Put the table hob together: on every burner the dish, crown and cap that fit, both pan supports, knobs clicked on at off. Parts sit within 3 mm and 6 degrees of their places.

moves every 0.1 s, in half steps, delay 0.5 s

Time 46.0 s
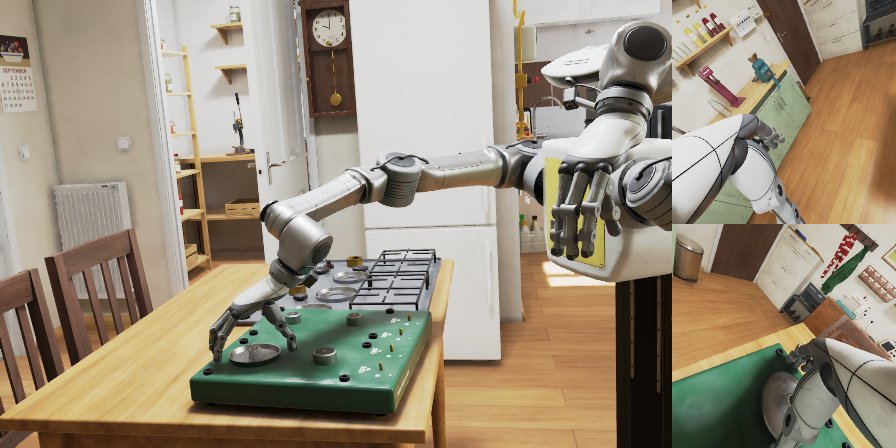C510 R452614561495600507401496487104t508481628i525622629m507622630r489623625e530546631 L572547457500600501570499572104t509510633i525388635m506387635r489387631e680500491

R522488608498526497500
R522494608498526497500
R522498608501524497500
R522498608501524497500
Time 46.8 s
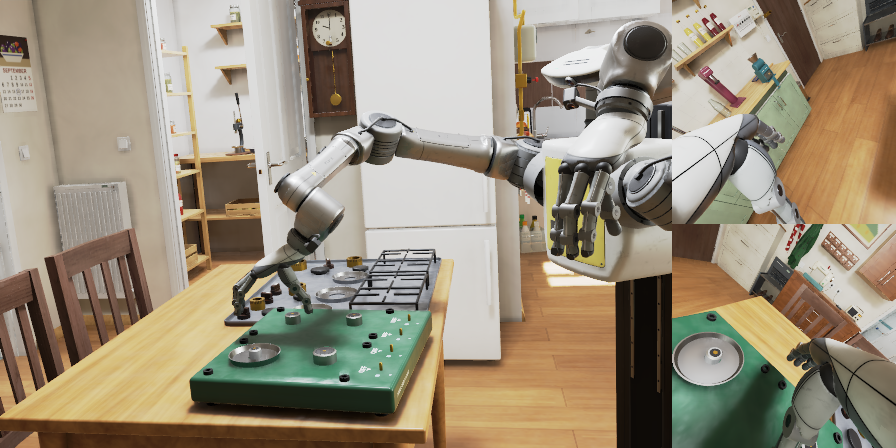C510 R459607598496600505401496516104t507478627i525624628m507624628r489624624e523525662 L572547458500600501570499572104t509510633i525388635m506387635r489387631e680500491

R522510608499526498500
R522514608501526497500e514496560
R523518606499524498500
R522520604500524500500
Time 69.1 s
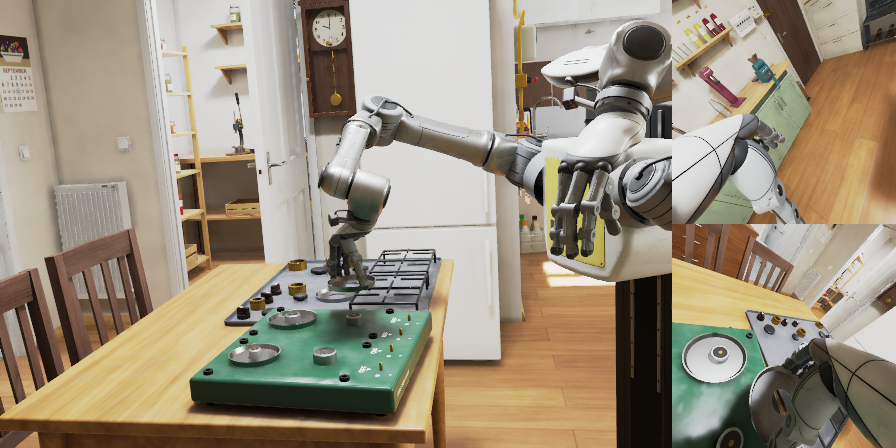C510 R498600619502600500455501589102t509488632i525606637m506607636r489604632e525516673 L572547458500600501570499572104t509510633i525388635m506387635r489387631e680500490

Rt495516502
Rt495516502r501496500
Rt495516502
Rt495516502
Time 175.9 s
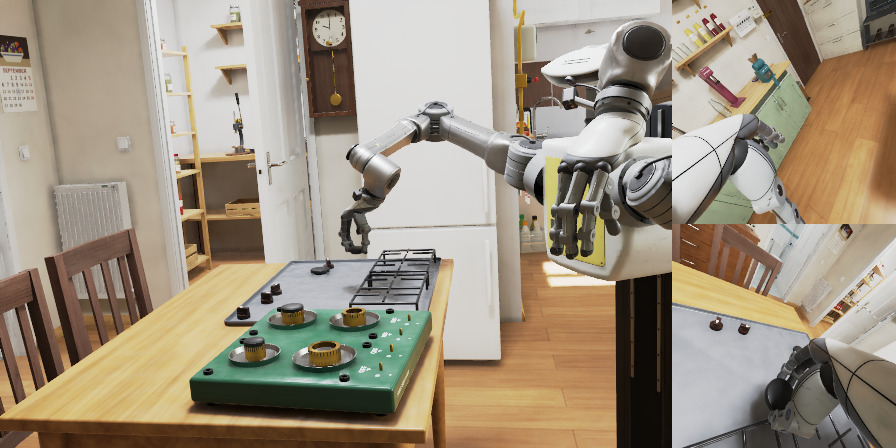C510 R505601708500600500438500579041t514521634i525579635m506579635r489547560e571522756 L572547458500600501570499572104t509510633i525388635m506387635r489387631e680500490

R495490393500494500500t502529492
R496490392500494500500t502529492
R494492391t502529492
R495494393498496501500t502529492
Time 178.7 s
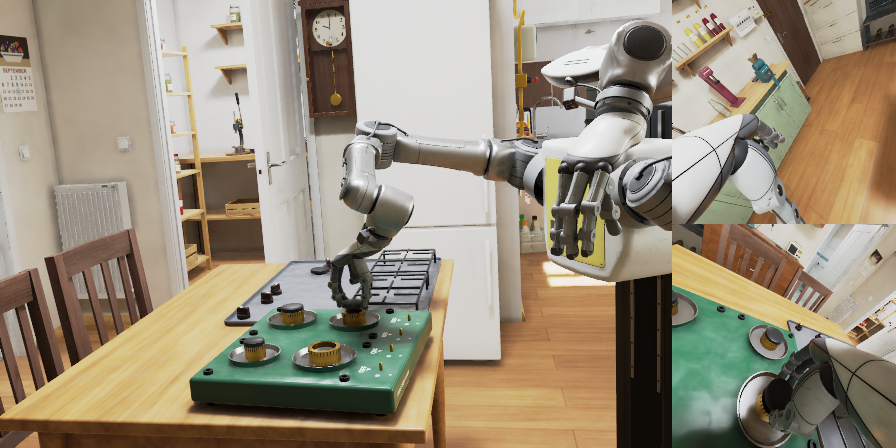C510 R500607606500600499426501568041t514521634i525579635m506579635r489547560e522529670 L572547458500600501570499572104t509510633i525388635m506387635r489387631e680500490

R503498501t500529492
R503502501t500529492
R503504501t500529492i499485497
R503508501t500529492
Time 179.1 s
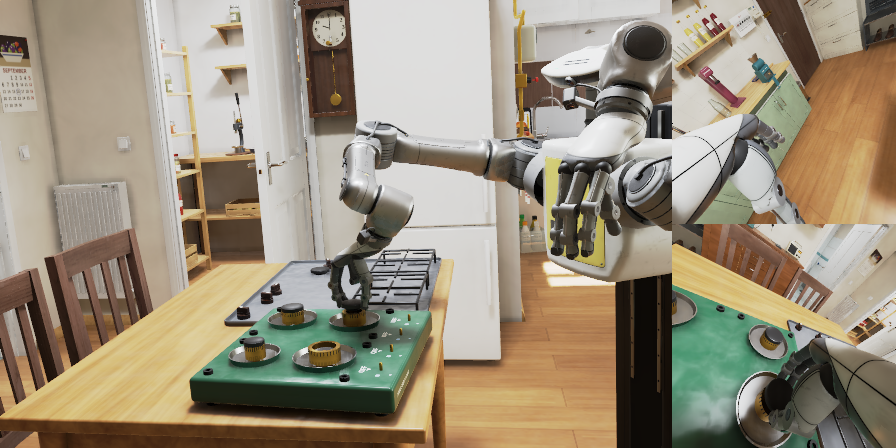C510 R500608606500600499426501568041t514521634i525579635m506579635r489547560e522529670 L572547458500600501570499572104t509510633i525388635m506387635r489387631e680500490

R503508501t500529492
R502510499t500529492
R502508499t500529492
R503506501t500529492
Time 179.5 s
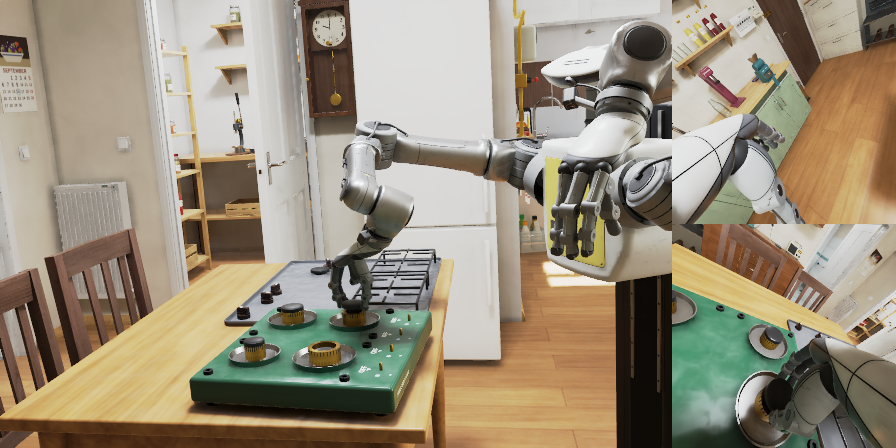C510 R500608606500600499427501568041t514521634i525579635m506579635r489547560e522529670 L572547458500600501570499572104t509510633i525388635m506387635r489387631e680500490

Rt500529492
Rt500529492m500486496
Rt500529492
Rt499523494i498488497m500488496
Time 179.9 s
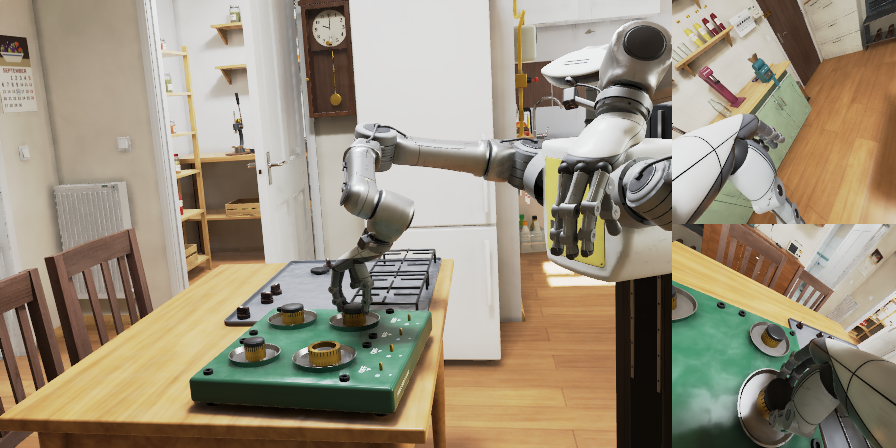C510 R500610606500600499426501568041t514521634i526579636m506579635r489547560e521531670 L572547458500600501570499572104t509510633i525388635m506387635r489387631e680500490

Rt500509498i499495499m500495499
R501500502t500499500i500501500m499500500
Rm500501500
R503498501i500501500m500501500
Rt500501500i500501500m500501500
R503496501t500499500i500503500m500503500
R502486503t499495500i500506500m500507500r500499503
R500472512t499492500i500508500m500509500r500499505
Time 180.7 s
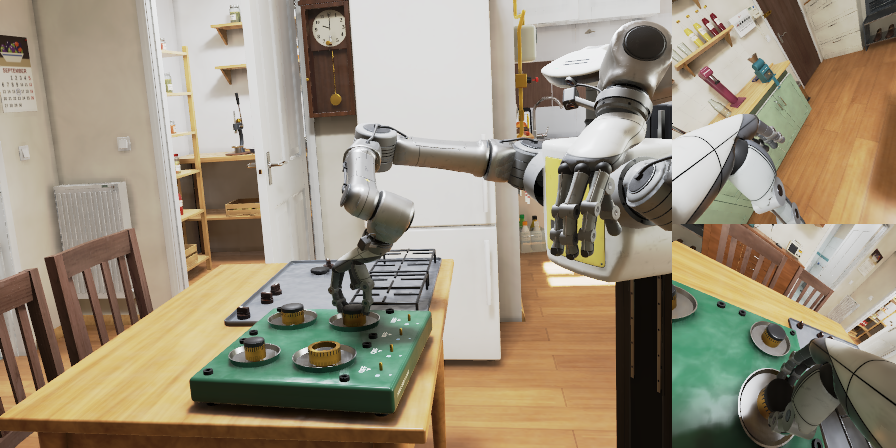C510 R500610606500600499426501568046t513518634i526580635m507580635r489547560e521531670 L572547458500600501570499572104t509510633i525388635m506387635r489387631e680500490

R498464532t499491500i500510500m500510500r500499506
R495460553t499491500i499510500m500510500r500499506
R492464578t499491500i499510500m500510500r500499505
R490470598500502500500t499494500m500506500r500498504
R489476608i500503500
R489482608502502499500
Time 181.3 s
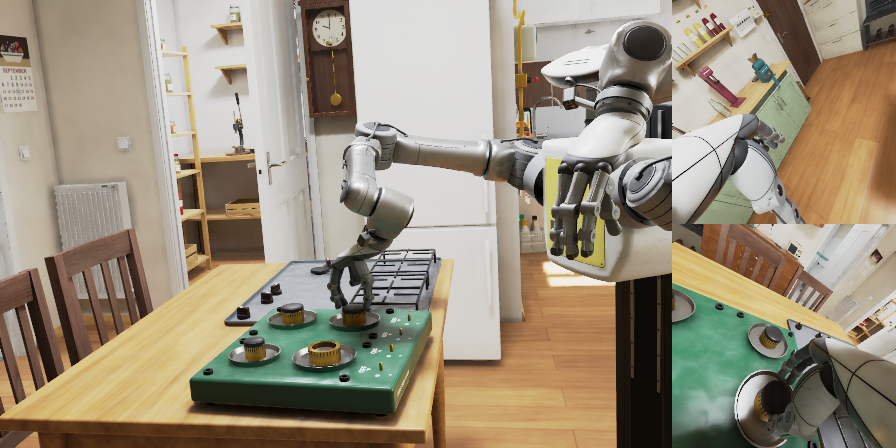C510 R500608607500600499426501568056t513514634i526586636m507587636r489546563e522529671 L572547458500600501570499572104t509510633i525388635m506387635r489387631e680500490

R489488608502502499500
R489492608502502499500
R490494610502502499500
R490494610
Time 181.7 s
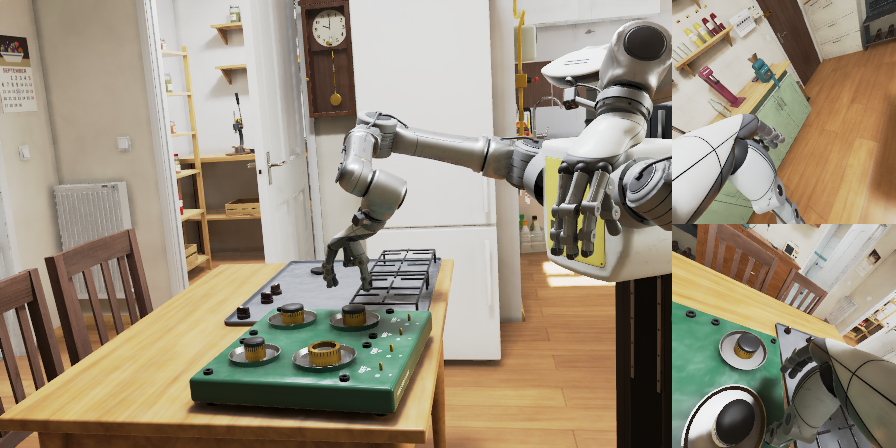C510 R498600623499600498427501568079t511503634i525598636m507599636r489544570e524524688 L572547458500600501570499572104t509510633i525388635m506387635r489387631e680500490

R489496608503502501500e549496583
R489498608e551496574
R489500608500504500500
R489502608
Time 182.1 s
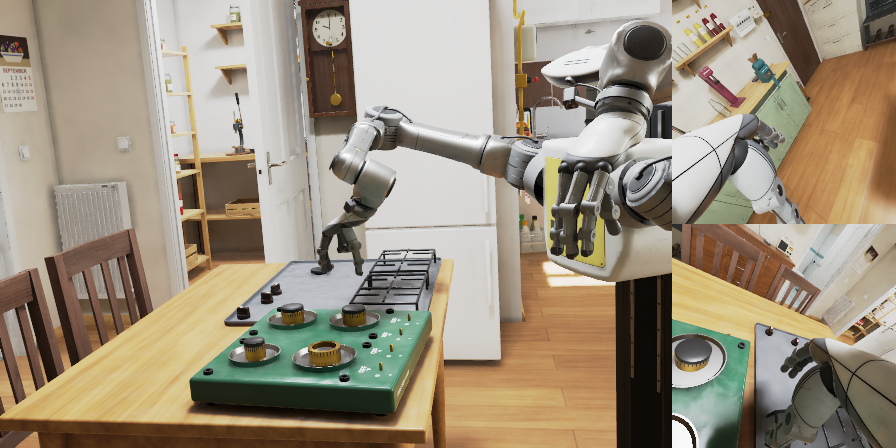C510 R495598646500600498427501569080t511502634i525599636m507599636r489543571e530521709 L572547458500600501570499572104t509510633i525388635m506387635r489387631e680500490

R489506608
R489506608503502501500
R491506607
R490506605
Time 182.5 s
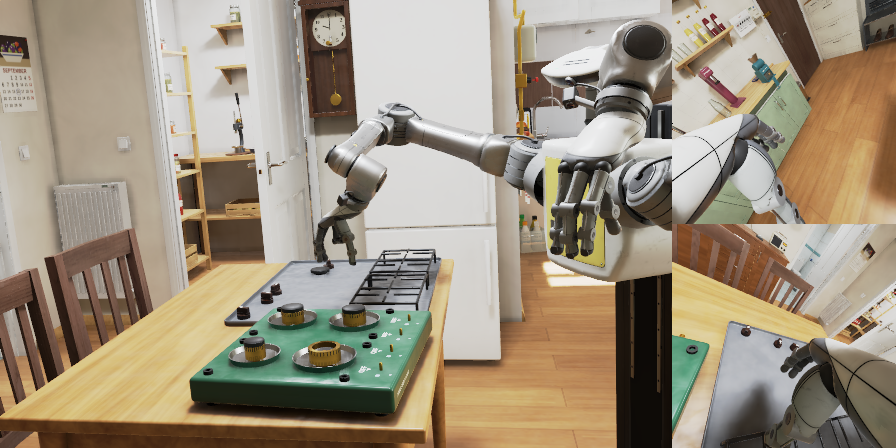C510 R491597672500600499428501570080t511502634i525599636m507599636r489543571e544520733 L572547458500600501570499572104t509510633i525388635m506387635r489387631e680500490

R489508608501502502500
R489510608
R491512607500502500500
R490514605e537502522
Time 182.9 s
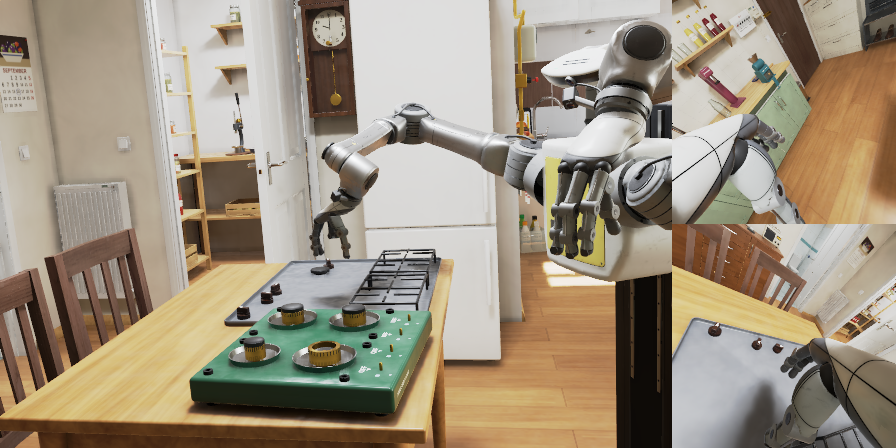C510 R488599693500600499429501571080t511502634i525599636m507599636r489543571e554522744 L572547458500600501570499572104t509510633i525388635m506387635r489387631e680500490

R490516605501502502500
R490516605
R491520607501504502500
R490524605
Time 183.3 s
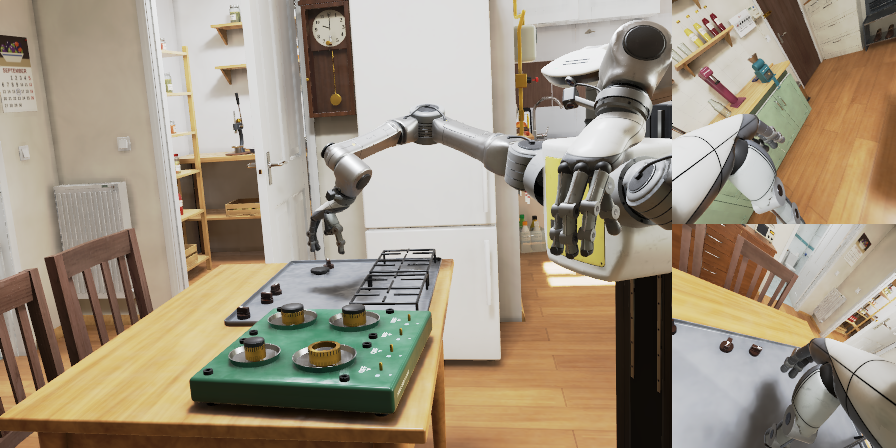C510 R485601716500600500430500571080t511502634i525599636m507599636r489543571e566524754 L572547458500600501570499572104t509510633i525388635m506387635r489387631e680500490

R491530602
R489532601
R491538592501502502500
R492544578
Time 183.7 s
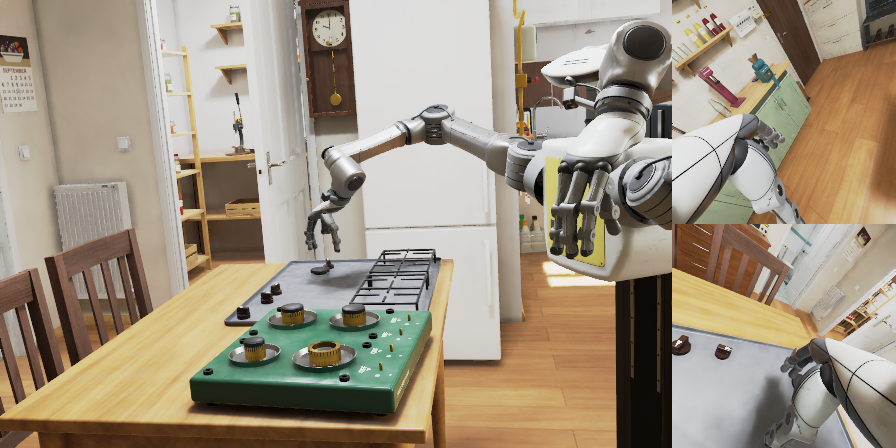C510 R482605739501600500431501572080t511502634i525599636m507599636r489543571e574525758 L572547458500600501570499572104t509510633i525388635m506387635r489387631e680500490

R494546555
R498542532
R500530512
R500518500e481506493
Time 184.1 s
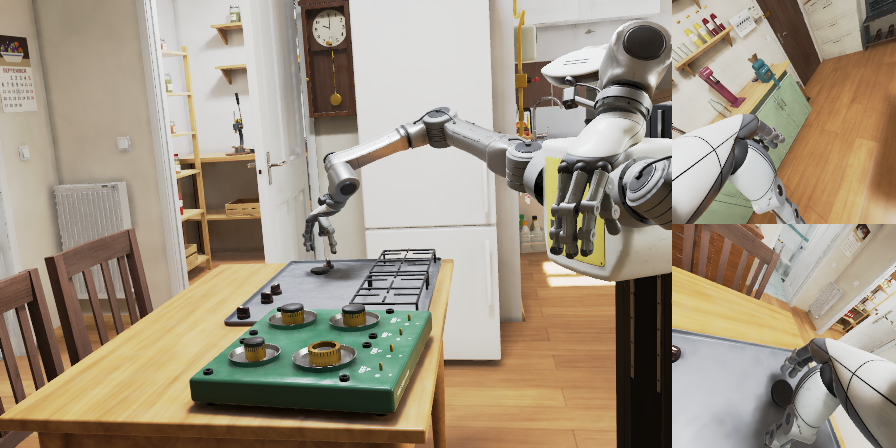C510 R479612764501600500432501573080t511502634i525599636m507599636r489543571e576528760 L572547458500600501570499572104t509510633i525388635m506387635r489387631e680500490

Re486500492
hold
hold
hold
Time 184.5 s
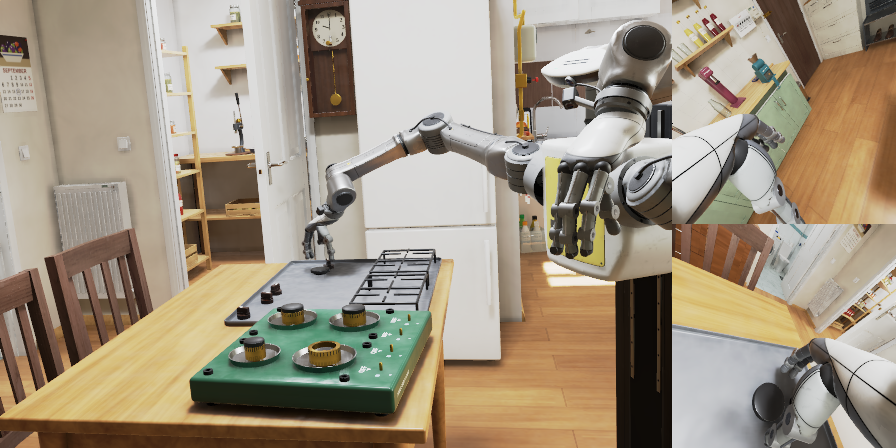C510 R478622775501600500432501574080t511502634i525599636m507599636r489543571e573531760 L572547458500600501570499572104t509510633i525388635m506387635r489387631e680500490

hold
hold
R502498496
hold
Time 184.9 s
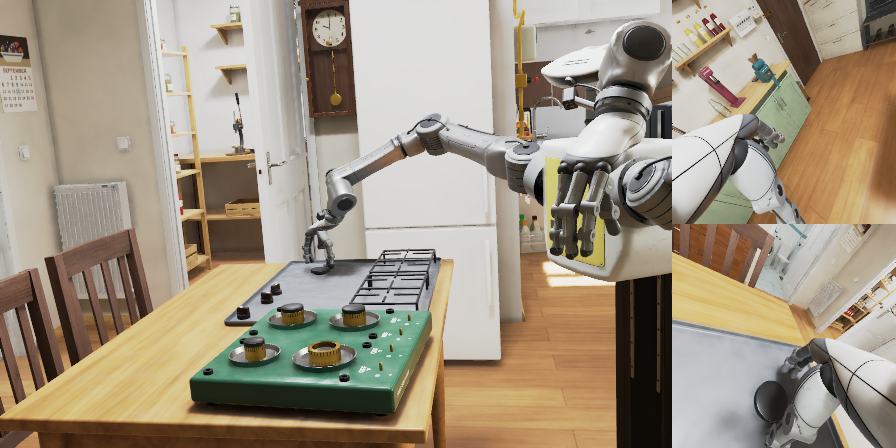C510 R477623775500600500432500574080t511502634i525599636m507599636r489543571e572531759 L572547458500600501570499572104t509510633i525388635m506387635r489387631e680500490

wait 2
R502510496t500502500i500498500m500497500
R502524496t501505500i500494500m500494500
R503530498t501508500i500491500m500491500
R502526499t502510500i500490500m500489500
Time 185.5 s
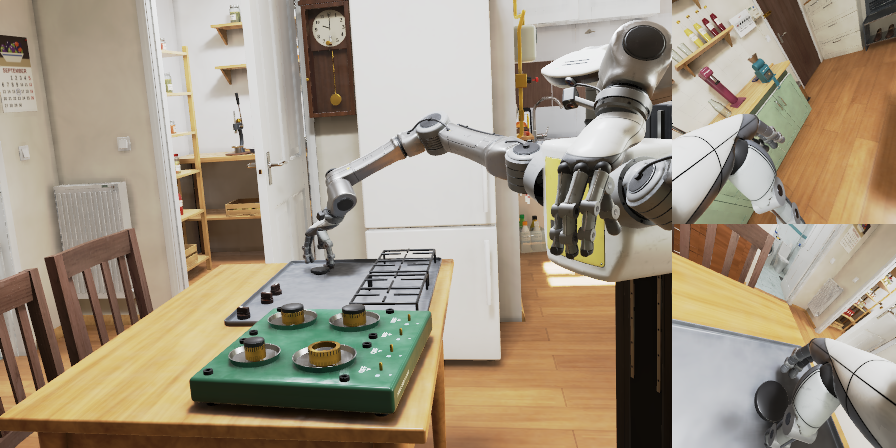C510 R477623775500600500432500574080t511502634i525599636m507599636r489543571e572531759 L572547458500600501570499572104t509510633i525388635m506387635r489387631e680500490

R502514499t502510500i500490500m500489500
Rt502510500i500489500m500489500
Rt502510500i500495500m500501500
Rt500504499i500499499m500498499
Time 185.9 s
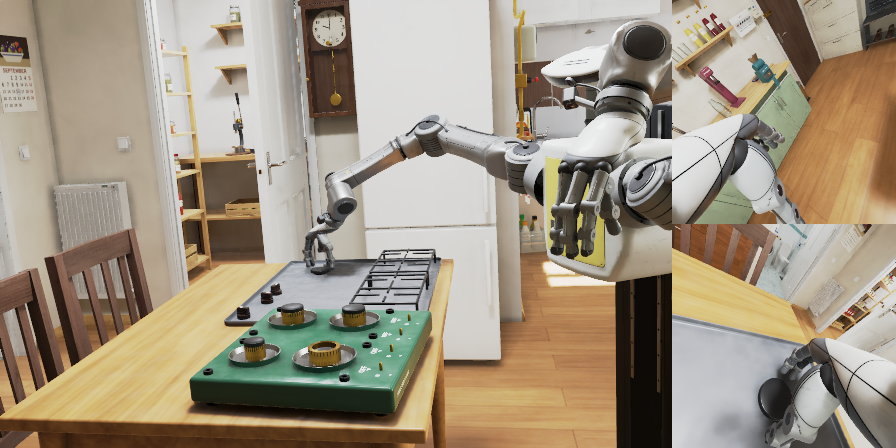C510 R477628774500600500432500574070t511507634i525593636m507593636r489543571e570533759 L572547458500600501570499572104t509510633i525388635m506387635r489387631e680500490

R503498498t501516498i499494499m500493498r500500498
Rt502525495i499487498m500486496r500500497
Rt502528495i499485498m500485496r500500497
Rt502529494i499483497m500483496r500500497
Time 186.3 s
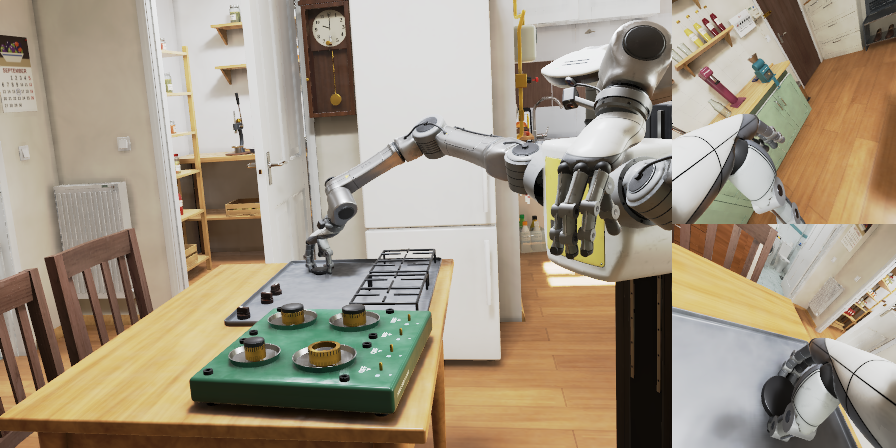C510 R477630774500600500432500574054t513515634i526585636m507585636r489543571e570533758 L572547458500600501570499572104t509510633i525388635m506387635r489387631e680500490

R502492499t502529494r500500497
R502486499t502529493m499484496r500500497
R503476498t502530494i498485498m499485496r500501497
R503472498t502530494r500501497
R501476497t503530494r500501497
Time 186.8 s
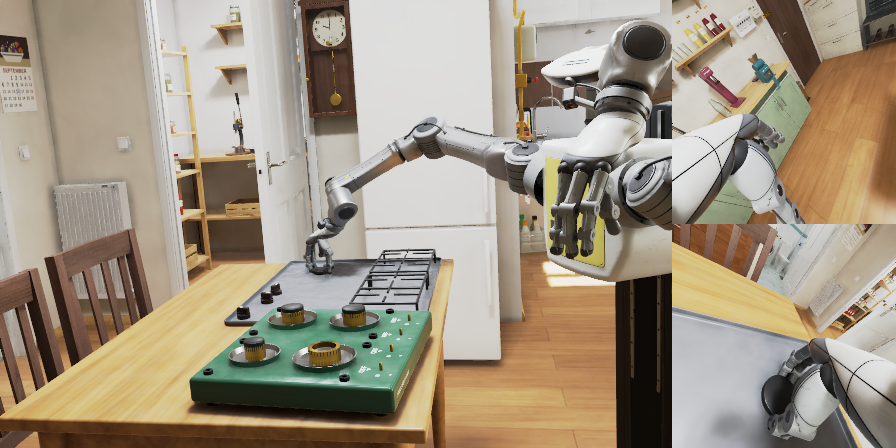C510 R477630775500600500432500574052t513516634i526584635m507584635r489543567e570533758 L572547458500600501570499572104t509510633i525388635m506387635r489387631e680500490

R501484497t503530493i498485497
R503490498t503530493r500501498
Rt503530493
Rt503530493r500502499
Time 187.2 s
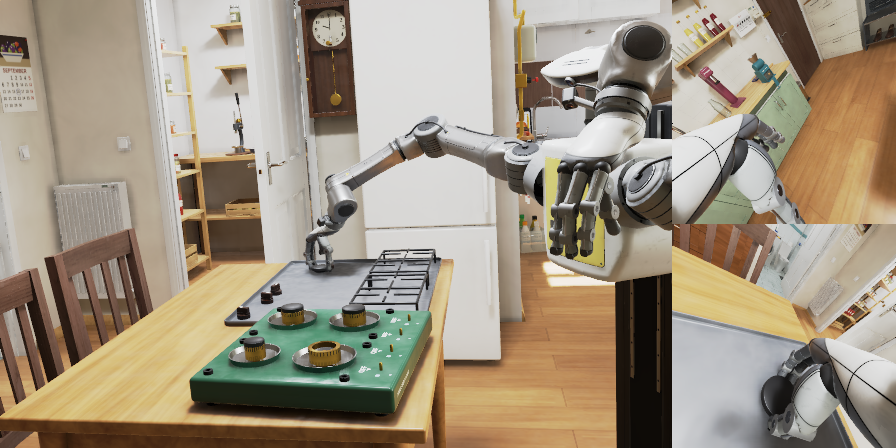C510 R477626775500600500432500574052t513515634i526583636m507583635r489544563e571532759 L572547458500600501570499572104t509510633i525388635m506387635r489387631e680500490

R502496499t503530494
R502494499t503530494
R501482494t503530494
R502468487t503530493
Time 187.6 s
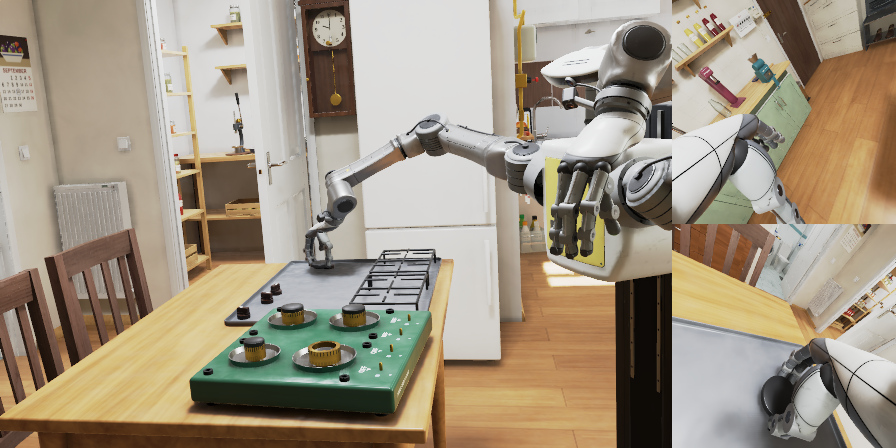C510 R477625774500600500432500574051t513516634i526583636m507583635r489546561e572532759 L572547458500600501570499572104t509510633i525388635m506387635r489387631e680500490

R504454469t503530493
R504446450500498500500t503530493
R503444425500496500500t503530494
R503446406500494500500t503530494
R505452394500494500500t503530494
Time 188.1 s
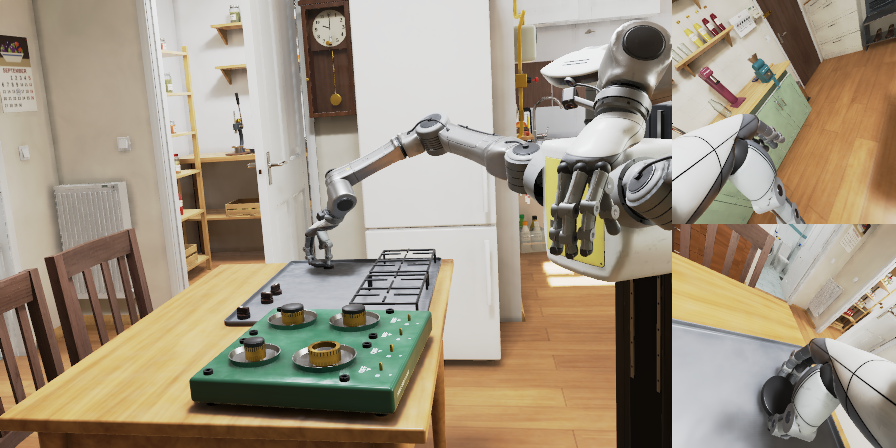C510 R477622774500600500432500574051t513516634i526583636m507583635r489547560e573531759 L572547458500600501570499572104t509510633i525388635m506387635r489387631e680500490

R505458391499494498500t503530493
R504464389499492498500t503530493
R503468387499492498500t503530493e463488478
R503470387499494498500t503530494
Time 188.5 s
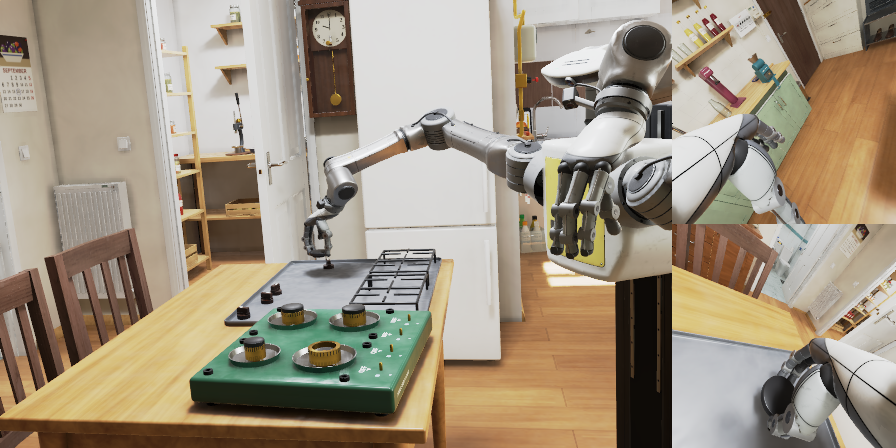C510 R478611759499600500431500572051t513516634i526583636m507583635r489547560e576527760 L572547458500600501570499572104t509510633i525388635m506387635r489387631e680500490

R503470387500494500500t503530494
R505474386500494500500t503530494
R505476386499494498500t503530493
R504478385499492498500t503530493
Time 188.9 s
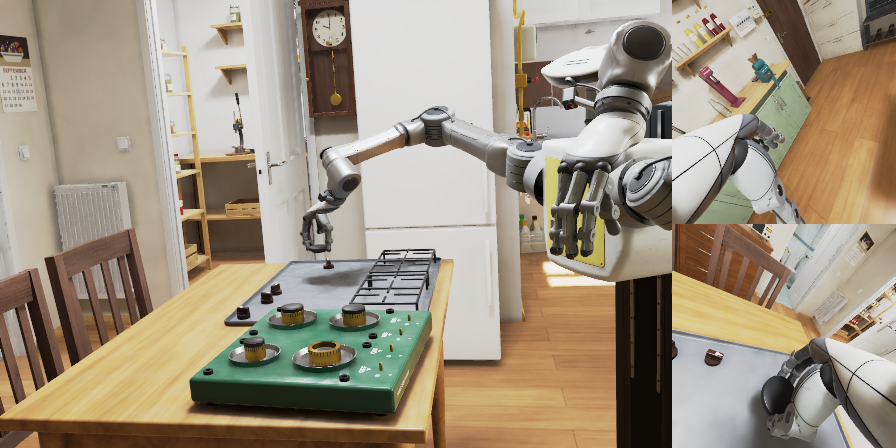C510 R479604739499600500427500569051t513516634i526583636m507583635r489547560e574526758 L572547458500600501570499572104t509510633i525388635m506387635r489387631e680500490

R503480387499492498500t503530493e439490451
R503480387500494500500t503530494e439488446
R505482386500494500500t503530494e438490442
R505484386500494500500t503530494e438494437
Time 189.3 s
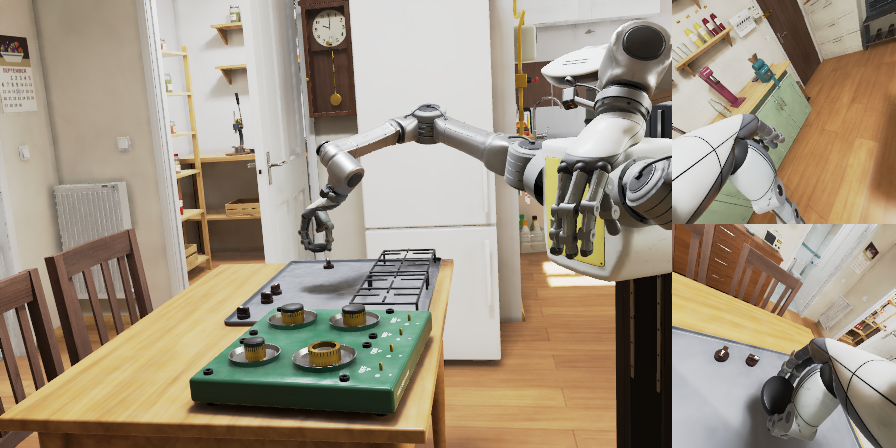C510 R479598713499600500424500565051t513516634i526583636m507583635r489547560e563523751 L572547458500600501570499572104t509510633i525388635m506387635r489387631e680500490

R505484386500492500500t503530493e439494432
R505486386499492498500t503530493e441494428
R505486386499494498500t503530493e443496423
R505488386500494500500t503530494e447496418
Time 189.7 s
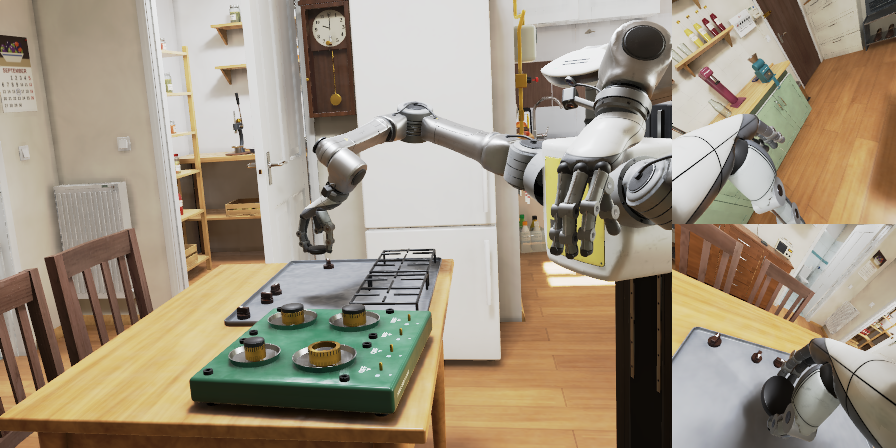C510 R480595692500600500422500562051t513516634i526583636m507583635r489547560e555521744 L572547458500600501570499572104t509510633i525388635m506387635r489387631e680500490

R505490386500492500500t503530494
R505490386498492501500t503530494
R503490387498494501500t503530493
R504492389500494500500t503530493
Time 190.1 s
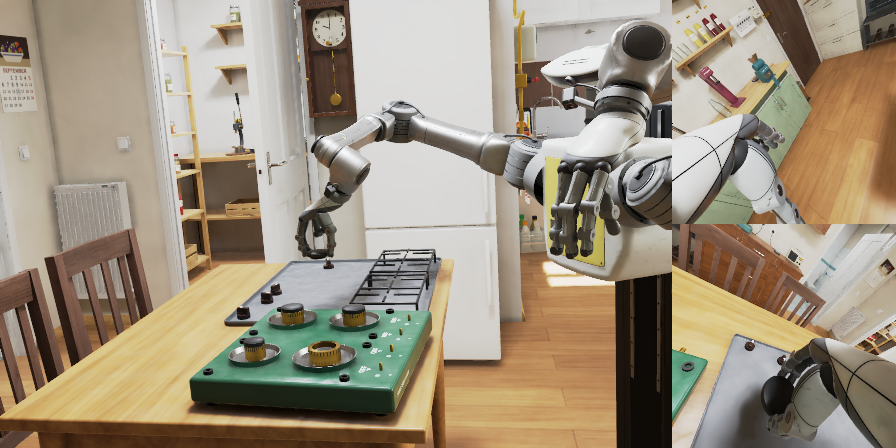C510 R481592665500600499418501558051t513516634i526583636m507583635r489547560e540519726 L572547458500600501570499572104t509510633i525388635m506387635r489387631e680500490

R505494386500494500500t503530493i498485497
R505496386498492501500t503530494
R505496386498492501500t503530494
R505498386498494501500t503530494
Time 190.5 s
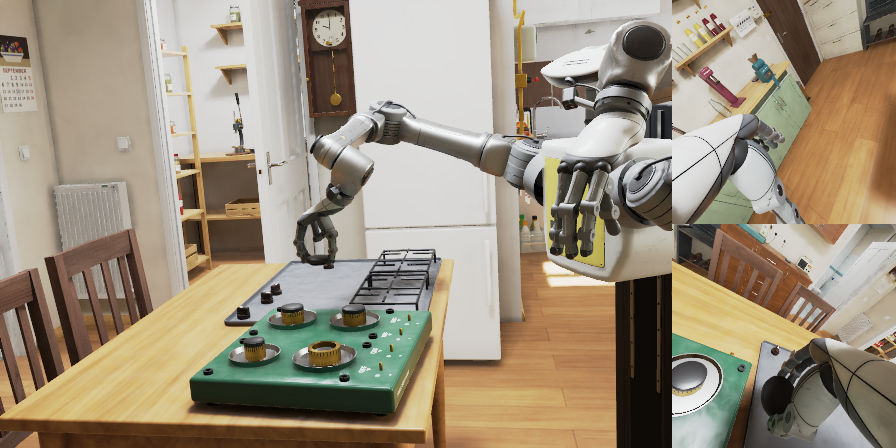C510 R482591641500600499416501554051t513516634i526583636m507583635r489547560e530518708 L572547458500600501570499572104t509510633i525388635m506387635r489387631e680500490

R506500388498494501500t503530493
R506504388498492501500t503530493
R506506388499492503500t503530493
R504508389499494503500t503530494
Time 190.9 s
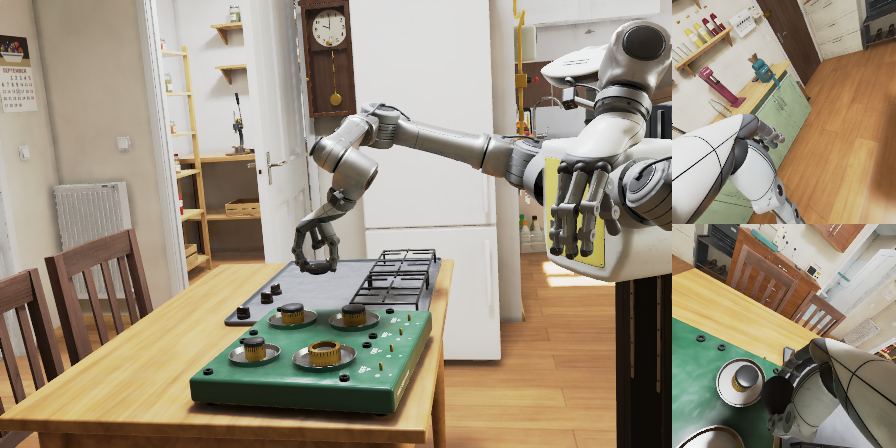C510 R482590617501600499413501549051t513516634i526583636m507583635r489547560e525519687 L572547458500600501570499572104t509510633i525388635m506387635r489387631e680500490

R504512389498494501500t503530494
R504518389498494501500t503530494
R504524392498492501500t503530493
R504532404t503530493
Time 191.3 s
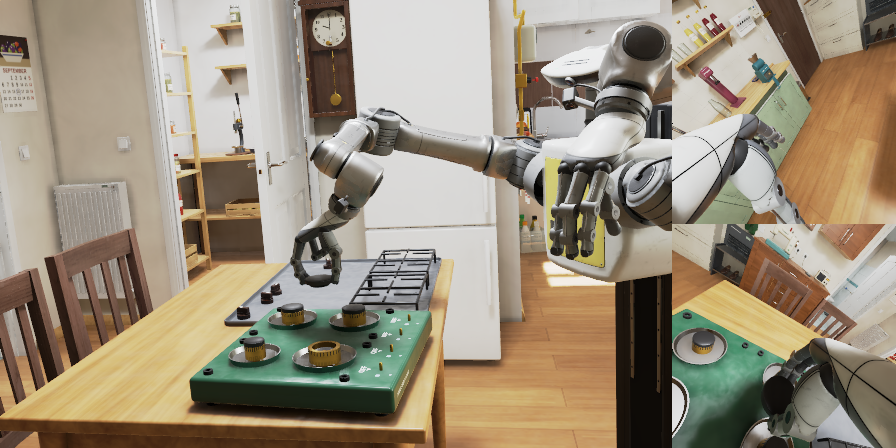C510 R483591596501600499411501546051t513516634i526583636m507583635r489547560e524521670 L572547458500600501570499572104t509510633i525388635m506387635r489387631e680500491

R503540418498494504500t503530493
R501542445t503530494
R501540471t503530494
R499530491t503530494
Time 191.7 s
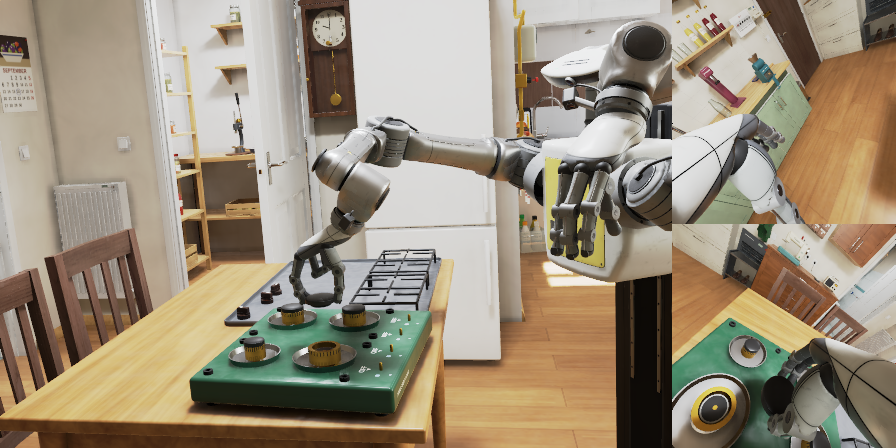C510 R484596569502600500409502541051t513515634i526583635m507583635r489547560e528528642 L572547457500600501570499572104t509510633i525388635m506387635r489387631e680500491

R500518500t503530493
Rt503530493
Rt503530493
Rt503530494
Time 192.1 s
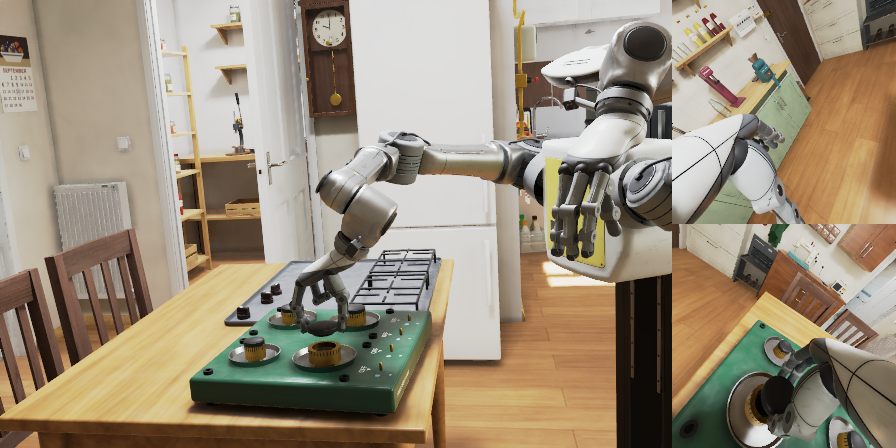C510 R485605556501600499408501539051t513516634i526583635m507583635r489547560e532536629 L572547457500600501570499572104t509510633i525388635m506387635r489387631e680500491

Rt503530494
Rt503530494
Rt503530493
R503498505t503530493
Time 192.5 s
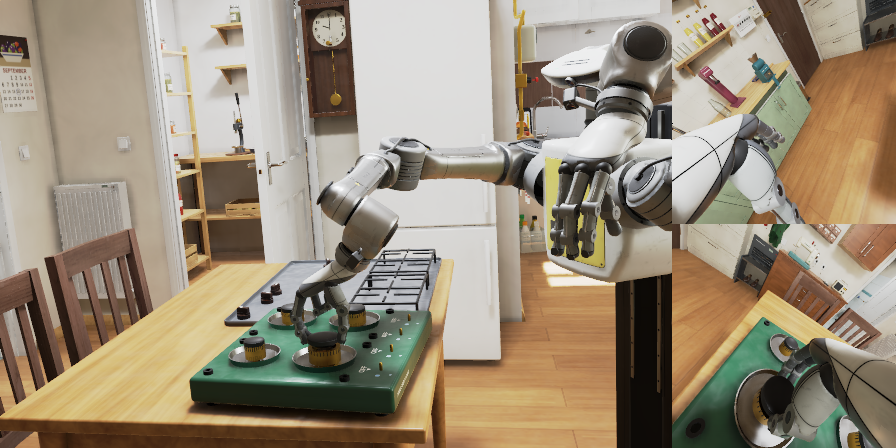C510 R485607555500600499408501539051t513516634i526583635m507583635r489547560e532537628 L572547457500600501570499572104t509510633i525388635m506387635r489387631e680500491

Rt503530493
R501498506t503530494
Rt503530494
Rt503530494
Rt503530493
R503498501t503530493
R503500501499500498500t503530493
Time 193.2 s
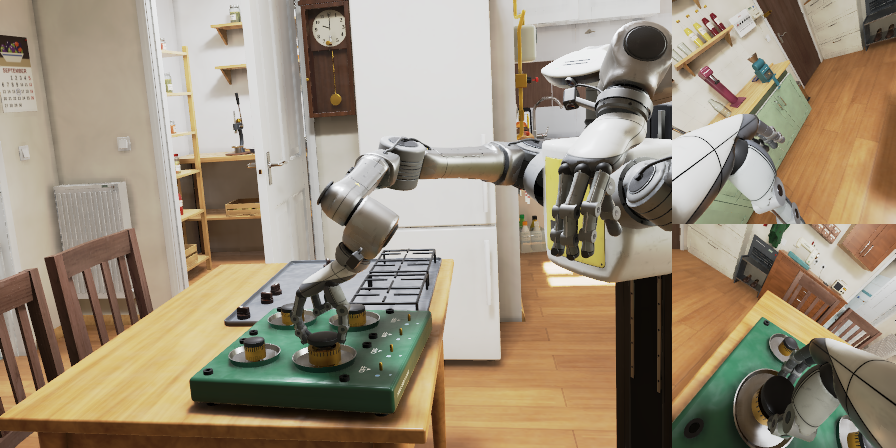C510 R485607556500600499408501539051t513516634i526583635m507583635r489547560e532537629 L572547457500600501570499572104t509510633i525388635m506387635r489387631e680500491

R504502502t503530494
R502504503t503530494
R501508502t503530494
R503510501t503530493
R504510502t503530493
Rt503530493
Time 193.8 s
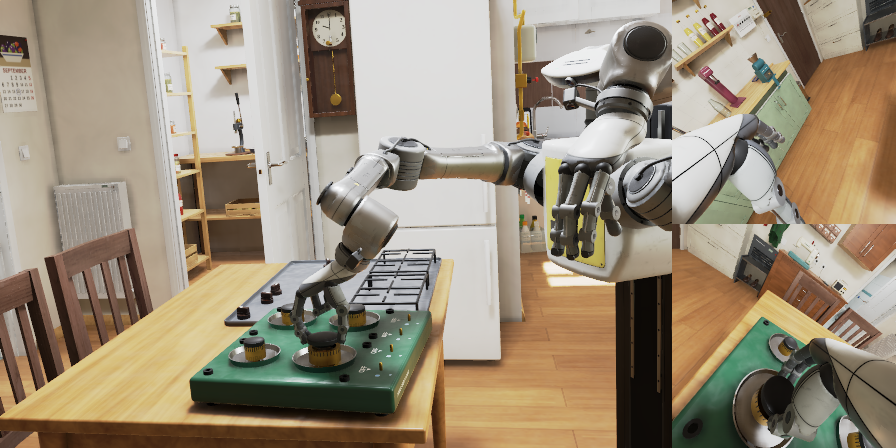C510 R485608556501600499408501539051t513516634i526583635m507583635r489547560e532537629 L572547457500600501570499572104t509510633i525388635m506387635r489387631e680500491

Rt503530493
R501500502t503530494
Rt502530494
Rt502526495i498487498m500488497
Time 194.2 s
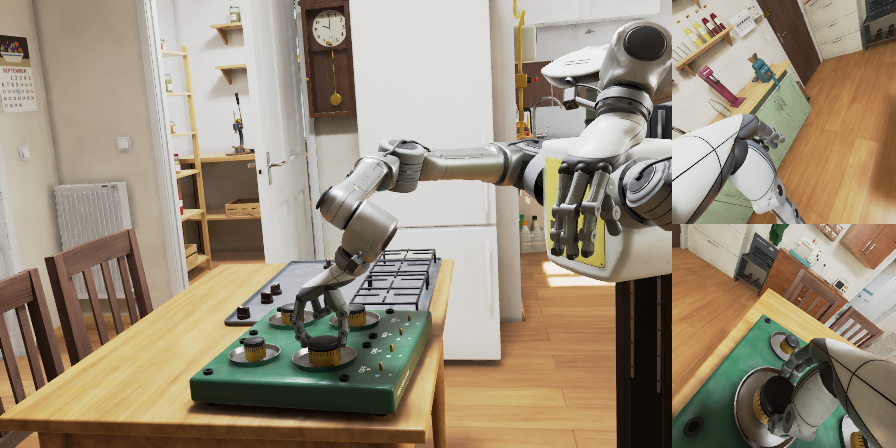C510 R485610556501600498408502539051t513516634i526583635m507583635r489547560e532539629 L572547457500600501570499572104t509510633i525388635m506387635r489387631e680500491

Rt501511499i499495499m500495499
Rt500500499i500501500m500501500
R503498501t500499500
Ri500501500m500501500
R502496503
R502494503t500499500i500502500m500502500
R501484502t499495500i500506500m500506500r500499502
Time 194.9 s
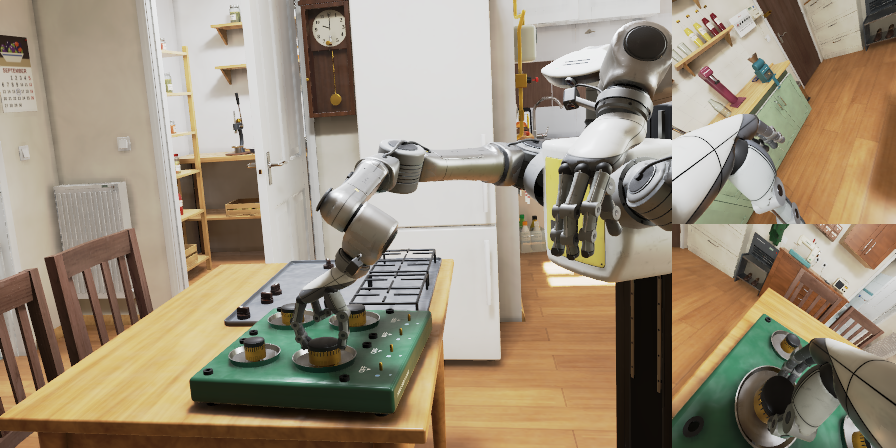C510 R485610556501600498408501539052t513515634i525583635m507583635r489547560e532539629 L572547457500600501570499572104t509510633i525388635m506387635r489387631e680500491

R503474501t499493500i500508500m500509500r500498506
R504472502t499492500i500510500m500510500r500497507
R502480503t499495500r500498507
R501488502t500498500r500499505
